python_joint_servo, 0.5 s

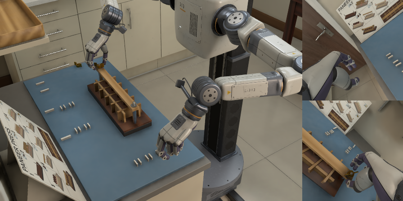R joints 96 60 -104 132 52 -68 73, 476 -187 943, 0 0 -100, 99 14 0, 38, tips 14 21 124, 22 76 123, 6 72 125, -10 40 63, -22 40 56. L joints 61 86 -59 107 75 -57 24, 520 454 974, 0 0 -100, -100 1 0, 28, tips 15 -25 124, 24 -68 125, 6 -69 125, -10 -40 66, -21 -39 60. Torso joints 668. Base. Camera 951 1097 1758, -39 -69 -60, -86 52 -3
right.servo_j([1.680, 1.052, -1.807, 2.300, 0.900, -1.178, 1.274])
right.gripper.move(0.038)
right.move_thumb(0.014, 0.021, 0.124)
right.move_index(0.022, 0.076, 0.123)
right.move_middle(0.006, 0.072, 0.125)
right.move_ring(-0.010, 0.040, 0.063)
right.move_little(-0.022, 0.040, 0.056)
left.servo_j([1.060, 1.507, -1.034, 1.873, 1.302, -1.002, 0.419])
left.gripper.move(0.028)
left.move_thumb(0.015, -0.025, 0.124)
left.move_index(0.024, -0.068, 0.125)
left.move_middle(0.006, -0.069, 0.125)
left.move_ring(-0.010, -0.040, 0.066)
left.move_little(-0.021, -0.039, 0.060)
torso.move(0.668)
base.move(0.000, 0.000, 0.000)

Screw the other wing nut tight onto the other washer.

right.servo_j([1.774, 1.209, -1.791, 2.284, 1.058, -1.131, 1.051])
right.gripper.move(0.030)
right.move_thumb(0.015, 0.024, 0.124)
right.move_index(0.023, 0.071, 0.125)
right.move_middle(0.006, 0.070, 0.125)
right.move_ring(-0.010, 0.040, 0.066)
right.move_little(-0.021, 0.039, 0.060)
left.servo_j([1.060, 1.507, -1.035, 1.877, 1.297, -1.003, 0.425])
left.move_middle(0.006, -0.068, 0.125)
left.move_ring(-0.010, -0.040, 0.065)
left.move_little(-0.021, -0.039, 0.059)
torso.move(0.669)
